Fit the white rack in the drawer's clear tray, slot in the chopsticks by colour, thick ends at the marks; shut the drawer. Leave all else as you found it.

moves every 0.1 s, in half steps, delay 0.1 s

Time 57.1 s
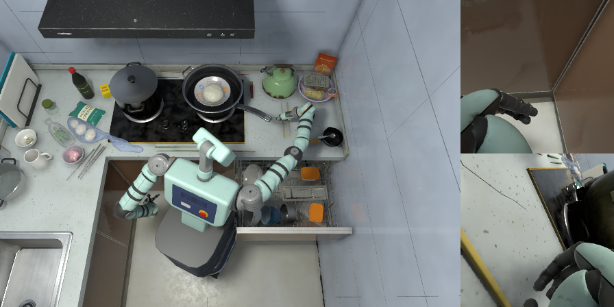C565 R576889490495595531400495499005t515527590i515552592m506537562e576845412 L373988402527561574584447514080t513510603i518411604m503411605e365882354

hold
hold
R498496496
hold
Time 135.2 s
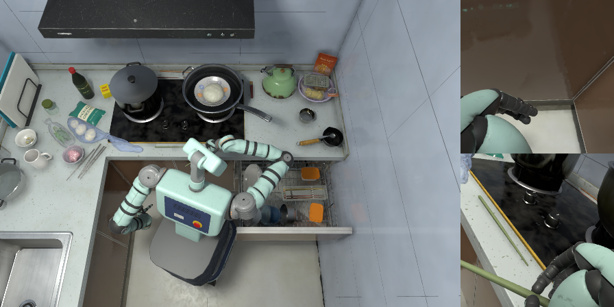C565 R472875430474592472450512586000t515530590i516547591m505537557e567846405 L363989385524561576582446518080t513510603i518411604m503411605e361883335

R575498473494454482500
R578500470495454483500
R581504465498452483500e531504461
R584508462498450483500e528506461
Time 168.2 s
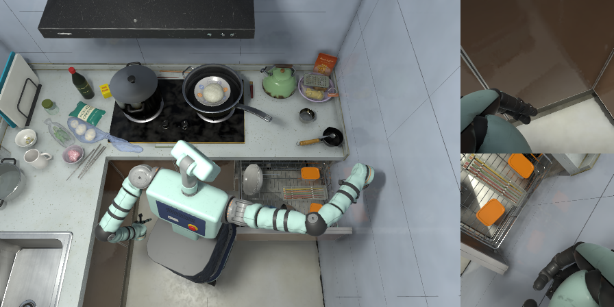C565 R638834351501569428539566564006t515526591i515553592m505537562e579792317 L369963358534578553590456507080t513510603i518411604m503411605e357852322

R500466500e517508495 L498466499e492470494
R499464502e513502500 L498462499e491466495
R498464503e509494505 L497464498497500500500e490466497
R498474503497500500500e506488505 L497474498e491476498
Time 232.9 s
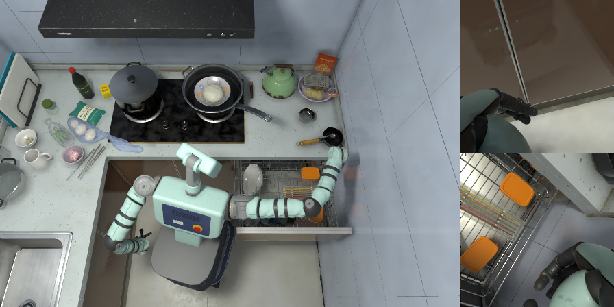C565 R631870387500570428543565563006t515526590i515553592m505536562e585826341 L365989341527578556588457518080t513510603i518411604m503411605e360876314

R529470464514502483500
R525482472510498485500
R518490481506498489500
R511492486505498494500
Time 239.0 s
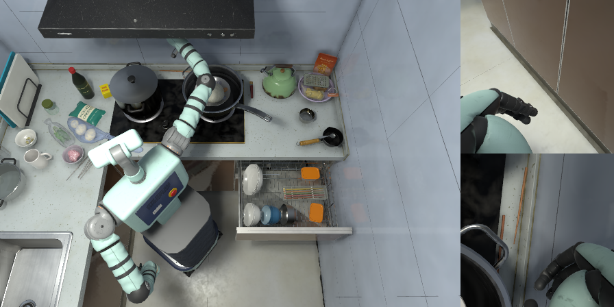C565 R445827551563577486457549576006t515526590i515553592m505536562e471792481 L375952283458578546516457589080t513510603i518411604m503411605e406841260

B502501510
B500499506
B497495515
B494488531
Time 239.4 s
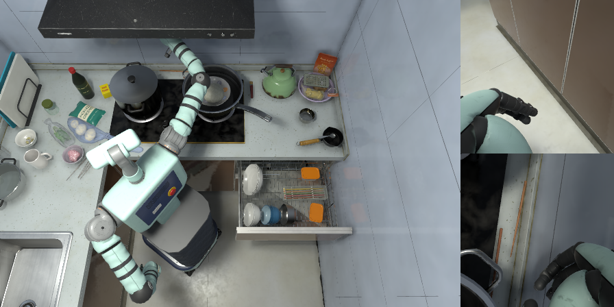C565 R438827552563577488454549574006t515526590i515553592m505536562e465792483 L377952282456578545513457589080t513510603i518411604m503411605e409841259

B491482546
B490478557
B489476562
B489477560
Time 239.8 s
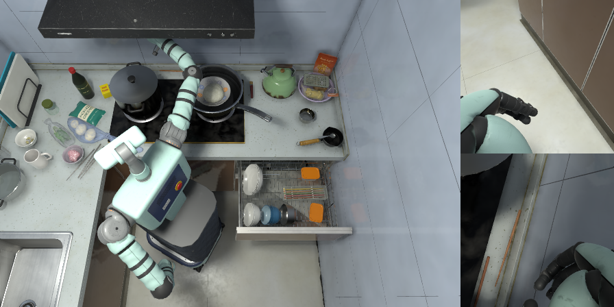C565 R417826558564577498443549566006t515526590i515553592m505536562e455792493 L398952282450578537500457590080t513510603i518411604m503411605e429841264

B491480554
B493484542
B495490526
B498496510
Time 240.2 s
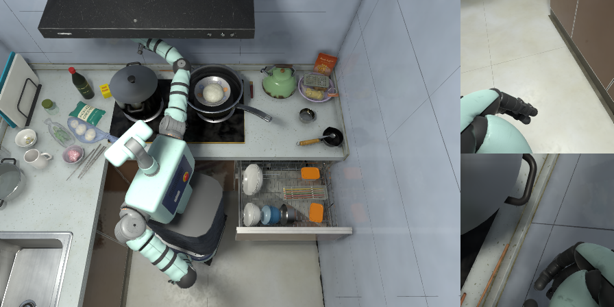C565 R395827562563577507434549557006t515526590i515553592m505536562e440792503 L417952286445578529486457589080t513510603i518411604m503411605e453841273

hold
hold
hold
hold
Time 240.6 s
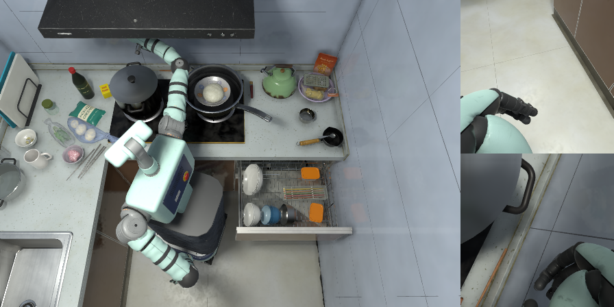C565 R393826561563577508434549557006t515526590i515553592m505536562e439792504 L417952285445578529486457589080t513510603i518411604m503411605e455841274

hold
hold
hold
hold
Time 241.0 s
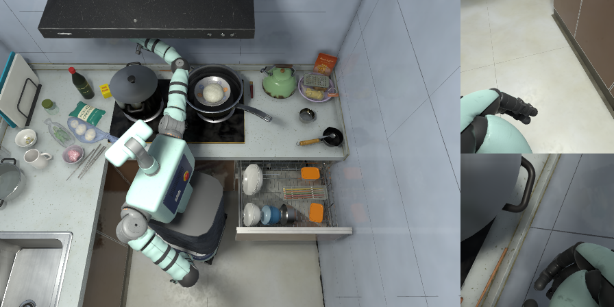C565 R393827562563577508434549557006t515526590i515553592m505536562e439792504 L418952286445578529486457589080t513510603i518411604m503411605e455841274

Rt505503501i500503501m500500502
Rt524514501i499518508m499503518
Rt536528493i499544505m498532541
Rt534541482i505558491m498577531
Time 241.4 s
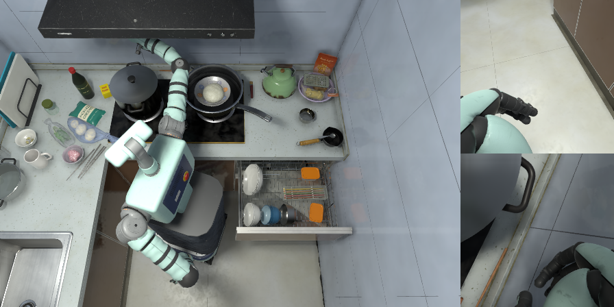C565 R393827561563577508434549557005t529533593i514564598m504537574e439792504 L418952286445578529486457589080t513510603i518411604m503411605e455841274

Rt515546472i508547483m499584507
Rt498537474i507521488m500558486
Rt494520484i504506495
Rt494507495i502498501m501503498
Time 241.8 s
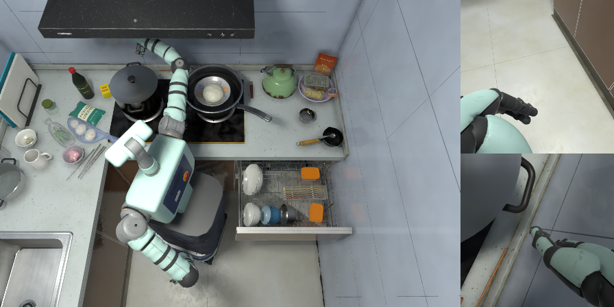C565 R393827561563577508434549557025t555582564i521617586m503622593e439792504 L417952286445578529486457589080t513510603i518411604m503411605e455841274

Rt495498505i502493506m500471514
Rt492490513i502484512m500426505
Rt485484515i502480513m501415468
Rt481485512m501444451
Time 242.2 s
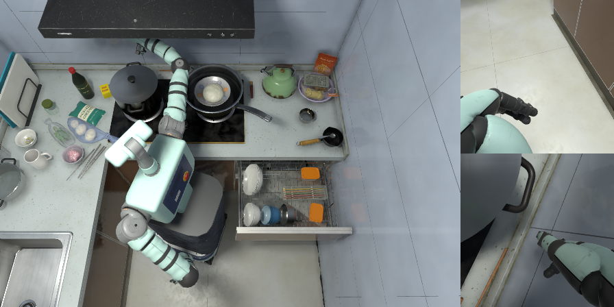C565 R393827561563577508434549557000t546580571i523606594m503570605e439792504 L418952286445578529486457589080t513510603i518411604m503411605e455841274

Rt484490505i501491505m501481461
Rt492495501i500495502
Rt497498499m500500494
Rt499498501m500501496
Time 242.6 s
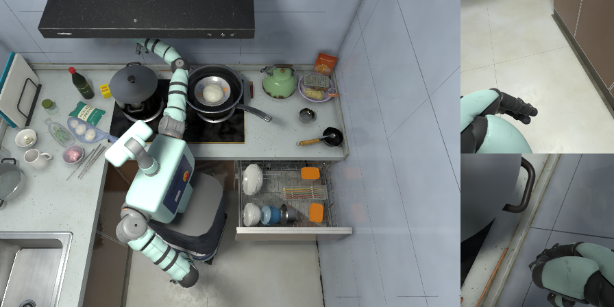C565 R393827561563577508434549557000t528567579i524593601m505533558e439792504 L418952286445578529486457589080t513510603i518411604m503411605e455841274

R501502498t500498501m500501497
R508518503498502499500t500499501
R518540509497504498500e507498498
R533564516495506496500e510494497
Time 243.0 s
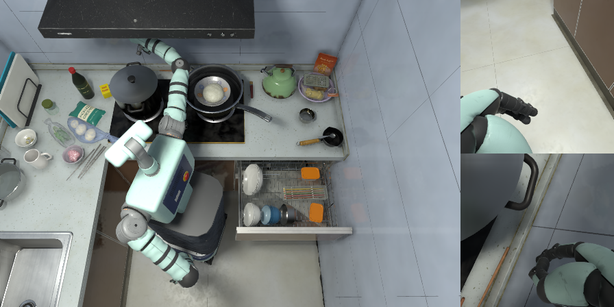C565 R394830562564577507435550557000t528566579i524592601m505534554e439792504 L418952286445578529486457589080t513510603i518411604m503411605e455841274

R553578524495510496500e514492496
R573584527498512496500e515490497
R590580531501512496500e521490493
R600568529505512497500e521490496
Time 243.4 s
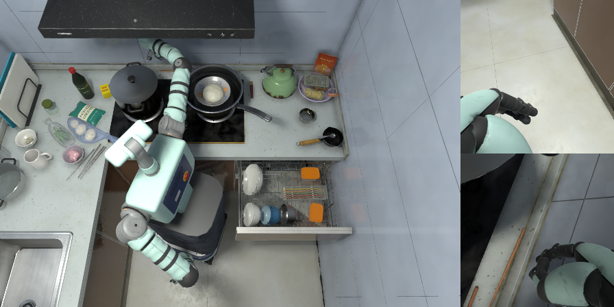C565 R408849568567574499441554560000t528566580i524592601m505534554e442791503 L418952286445578529486457589080t513510603i518411604m503411605e455841274

R598552525508512496500e521492496
R582536519505510497500e515494494
R555520511504506498500
R525504504
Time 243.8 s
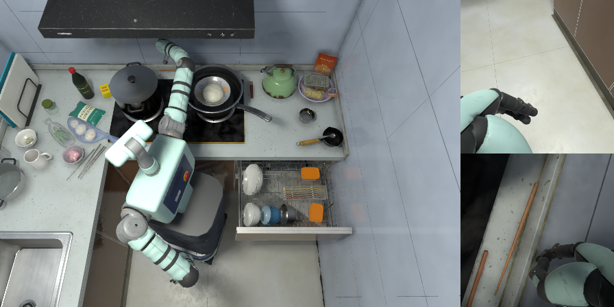C565 R428860573569573496448553567000t528566580i524592601m505534554e446789502 L418952286445578529486457589080t513510603i518411604m503411605e455841274

hold
hold
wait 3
R497498498
hold
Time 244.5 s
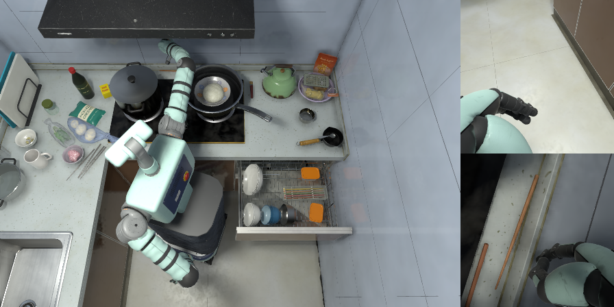C565 R430860574569572497448552568000t528566580i524592601m505534554e447789502 L418952286445578529486457589080t513510603i518411604m503411605e455841274

R497496498
hold
hold
R503510502501500498500
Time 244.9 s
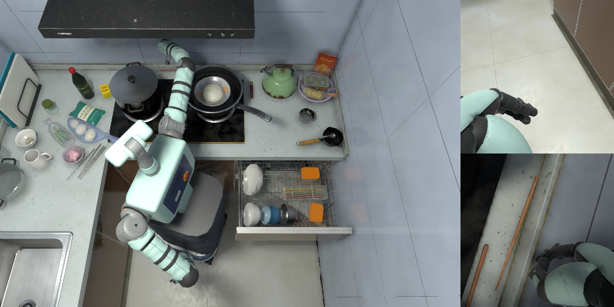C565 R429860574569572497448552568000t528566580i524592601m505534554e446789502 L418952286445578529486457589080t513510603i518411604m503411605e455841274

R509528507501500496500
R514546511502500494500
R516558512502500494500
R518558512501500496500
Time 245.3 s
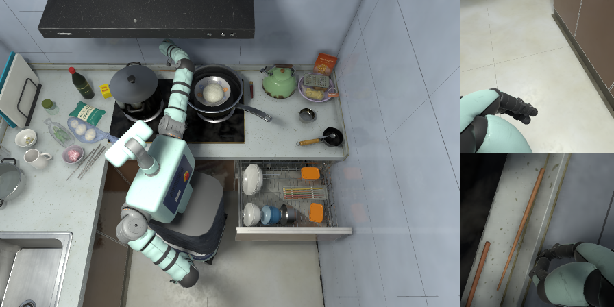C565 R432867575571571497450553568000t528566580i524592601m505534554e444793503 L418952286445578529486457589080t513510603i518411604m503411605e455841274

R524554512502500497500
R528544507502500497500
R529534505
R525526504
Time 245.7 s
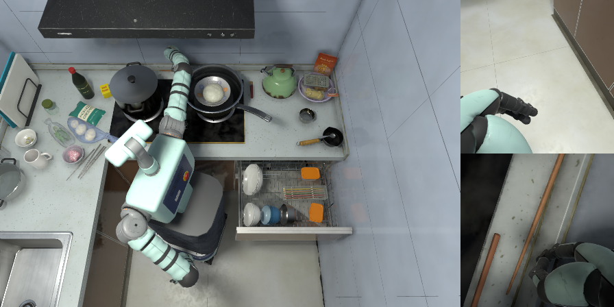C565 R437879578573568497452554569000t528566580i524592601m505534554e441801505 L418952286445578529486457589080t513510603i518411604m503411605e455841274

R522520502
R513514500502500501500
R504510498500502503500
R495506496501504506500
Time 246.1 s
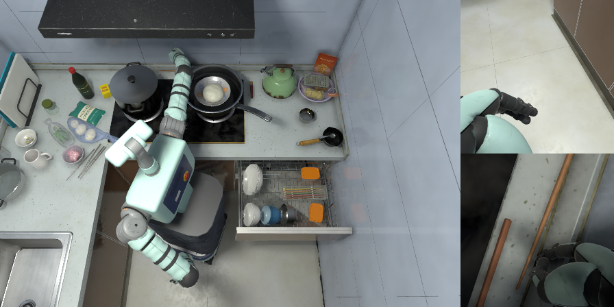C565 R442885579573569498452554569000t528566580i524592601m505534554e441805505 L418952286445578529486457589080t513510603i518411604m503411605e455841274

R485502496501506511500
R473502496502510517500
R464502494501514521500
R458502495501516524500
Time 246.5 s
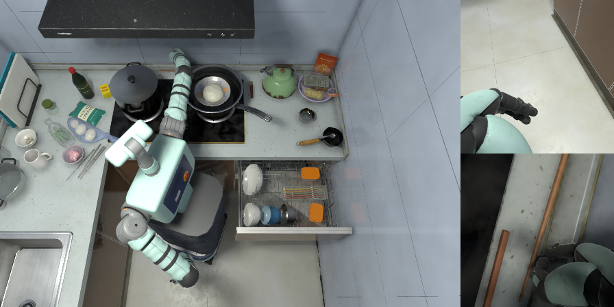C565 R438887579567574494451549572000t528566580i524592601m505534554e441806505 L418952286445578529486457589080t513510603i518411604m503411605e455841274

R455502495502516527500
R455502492502516527500
R455502492502516527500
R457504493502516527500
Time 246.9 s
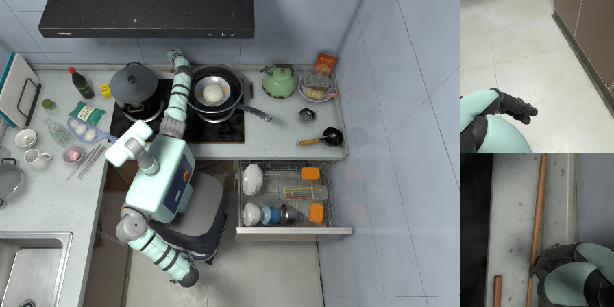C565 R428889577550586488452539578000t528566580i524592601m505534554e441806505 L418952286445578529486457589080t513510603i518411604m503411605e455841274

R457504493502516527500
R462502493501514524500
R468502492501512521500
R473502492500510516500
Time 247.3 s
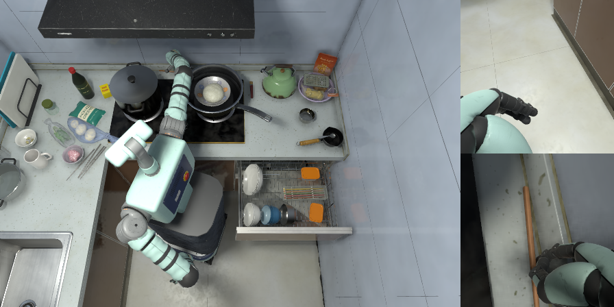C565 R418890576530594484455529584000t528566580i524592601m505534554e441807505 L418952286445578529486457589080t513510603i518411604m503411605e455841274

R480500489501508511500
R486498486
R491496483500500503500
R494496482
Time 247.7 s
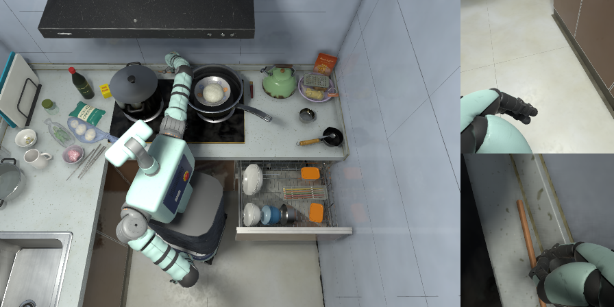C565 R413891574521596483458525587000t528566580i524592601m505534554e442805505 L418952286445578529486457589080t513510603i518411604m503411605e455841274

R494496482
R493496487
R494496488
R497496490
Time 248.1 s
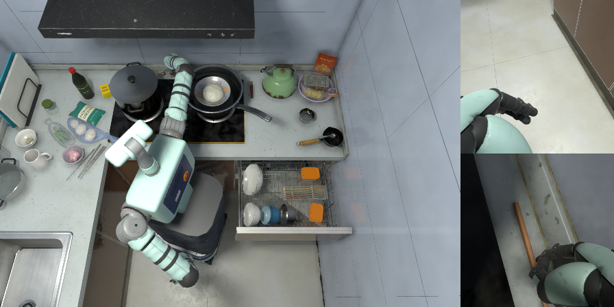C565 R412891571520596483457524587000t528566580i524592601m505534554e443803505 L418952286445578529486457589080t513510603i518411604m503411605e455841274

R498494493
R500490497
R500484500
R503476502
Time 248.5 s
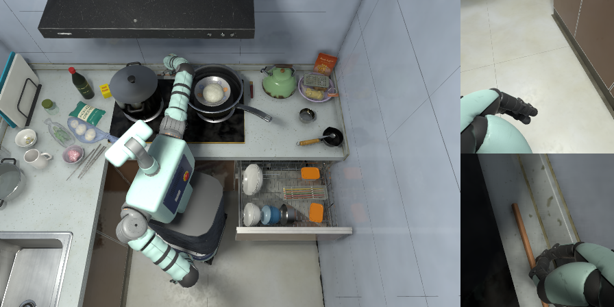C565 R412890570520596483457524587000t528566580i524592601m505534554e444801505 L418952286445578529486457589080t513510603i518411604m503411605e455841274

R505470504
R503472502
R503476502
hold
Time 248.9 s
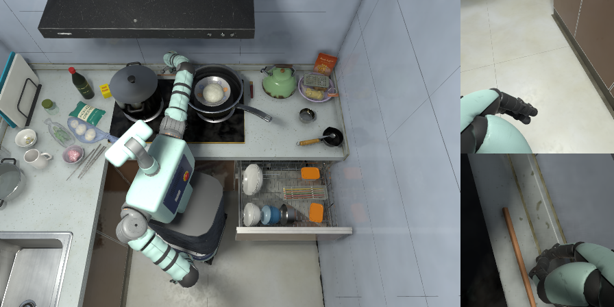C565 R413885571520596483457524587000t528566580i524592601m505534554e445798504 L418952286445578529486457589080t513510603i518411604m503411605e455841274

hold
hold
R500496497t500498502i500500501
Rt499486514i497500502m500500501
Rt495463525i493498502m500501504
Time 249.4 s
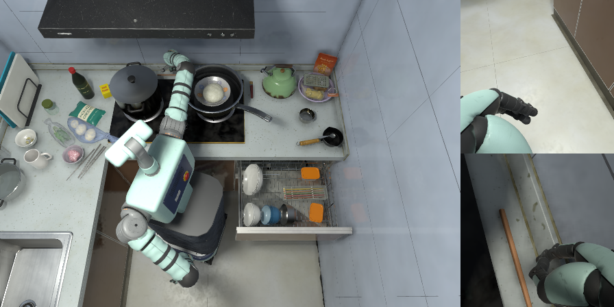C565 R413884571520596483457524587000t528566580i524592602m505534554e445798504 L418952286445578529486457589080t513510603i518411604m503411605e455841274

Rt491442523i492497501m501500505
Rt488444512i492497501m501502507
Rt489455500
Rm500502503
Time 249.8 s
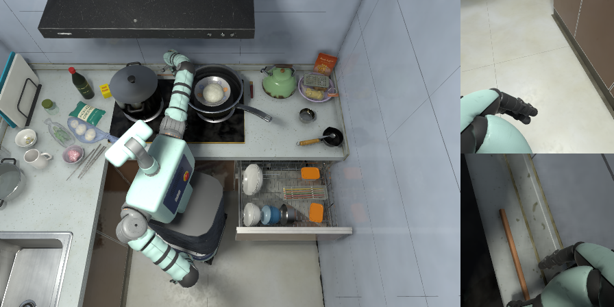C565 R413884571520596483457524587035t520515607i516590604m505534559e445797504 L418952286445578529486457589080t513510603i518411604m503411605e455841274

hold
hold
R498498499502504501500t500507500i500495502
R496500499502506501500t500513496i500490499
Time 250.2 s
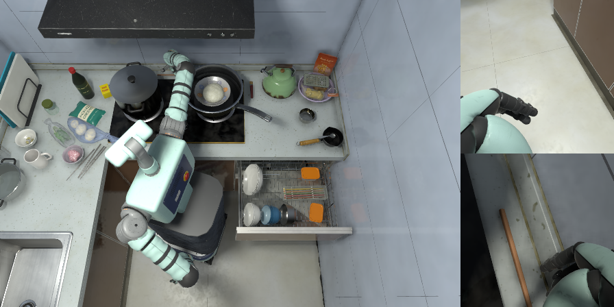C565 R413884571520596483457524587060t513490603i513589604m505536562e445798504 L418952286445578529486457589080t513510603i518411604m503411605e455841274

R494500501504506501500t500516489i500489496
R493502502506508502500t500513487i500489489
R494502501506510502500t500511491i500489488
R493502499504510501500t500510495i500490491
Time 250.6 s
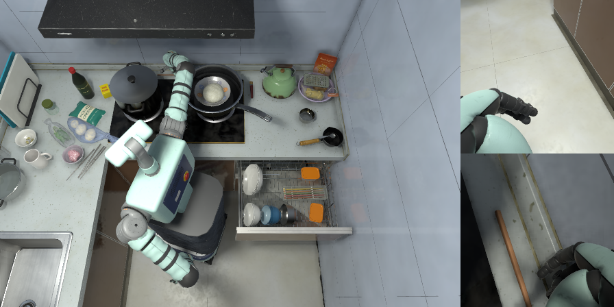C565 R412885572518597485462521590036t513507595i513575600m505536562e445798504 L418952286445578529486457589080t513510603i518411604m503411605e455841274

R492502501504510501500t501510498i501490496
R493504502506510502500t501512499i501491499
R494504501506510502500i501488500
R494502501506510502500i501488500
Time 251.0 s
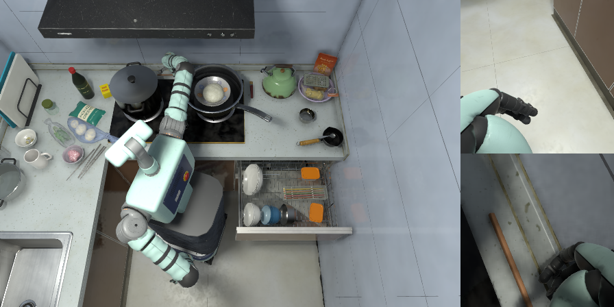C565 R410886572516598487469517593017t514519590i514562591m505536562e444799504 L418952286445578529486457589080t513510603i518411604m503411605e455841274

R494502501506510502500i500495500
R493502499504510501500t500504500i500496500
R493502499504510501500t500495500i501498499e489500501
R494502501506510502500t500497500i500498500
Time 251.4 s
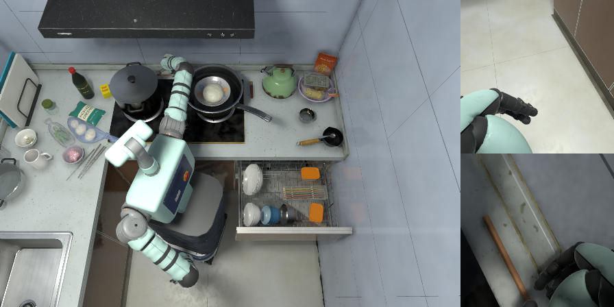C565 R409888573513599490476513596006t514526590i515553592m505536562e443799504 L418952286445578529486457589080t513510603i518411604m503411605e455841274

R496502502506508502500t500501500
R498500503504508501500
R499500504504510501500t500504500
R500500503506510502500t500500499i500498499
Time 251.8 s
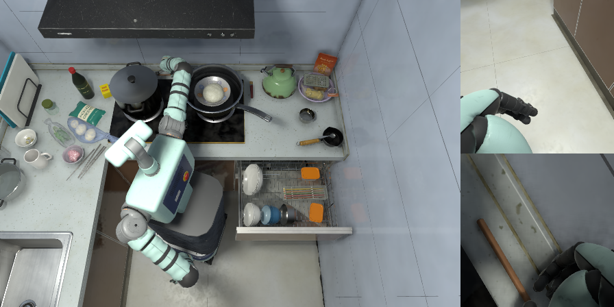C565 R408889574512599492483509598006t514526591i515551592m505536562e441799505 L417952286445578529486457589080t513510603i518411604m503411605e455841274

R500498503506510502500t500501499i500497499m500500498
R500498503506510502500t500499500i500499500m500501500
R499498502504510501500t500502499i500499499m500500499
R500498503504508501500t500501500i500501500m500500501
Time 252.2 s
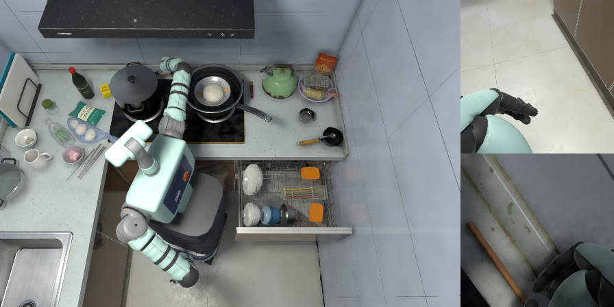C565 R408889575509599496490505599003t514527590i515549591m505537561e441800505 L418952286445578529486457589080t513510603i518411604m503411605e455841274

R499500504505508504500
R500502503503508502500i500501501
R500504503504506501500
R499506502503506500500
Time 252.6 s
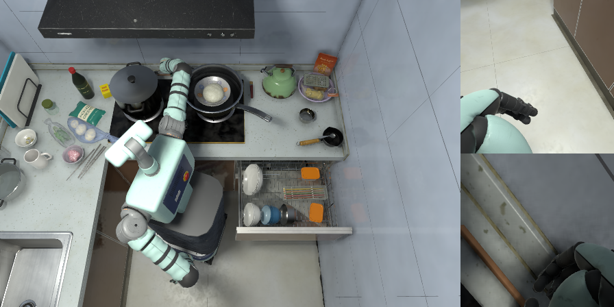C565 R408890576508600498497502600003t514528590i515550591m505536562e440801505 L418952286445578529486457589080t513510603i518411604m503411605e455841274

R499508502502504501500
R499506502502502501500
R500504503503502500500
R500504500
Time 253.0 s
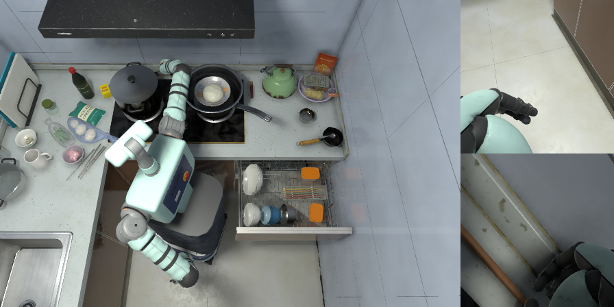C565 R408892577507600499500501600003t514528590i515551592m505536562e439803505 L418952286445578529486457589080t513510603i518411604m503411605e455841274

R498500499500502500500
hold
hold
hold
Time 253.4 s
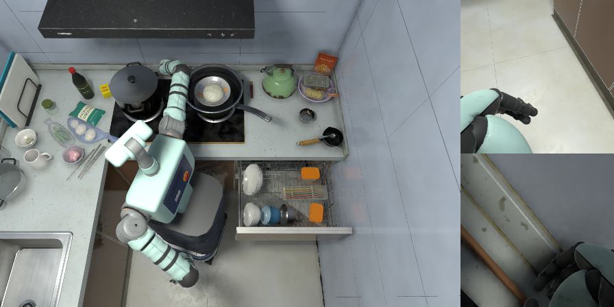C565 R408893577507600500501500600003t514528590i515551592m505536562e439804505 L418952286445578529486457589080t513510603i518411604m503411605e455841274

R501502498
R501508498503498500500
R501510498
R501510498
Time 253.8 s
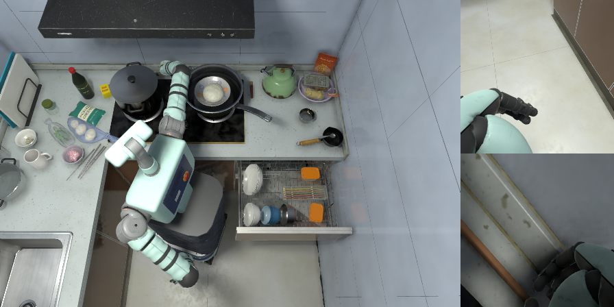C565 R408895577507600501500499600003t514528590i515551592m505536562e438805505 L418952286445578529486457589080t513510603i518411604m503411605e455841274

R498508499
R498506499
R498504499
R498502499
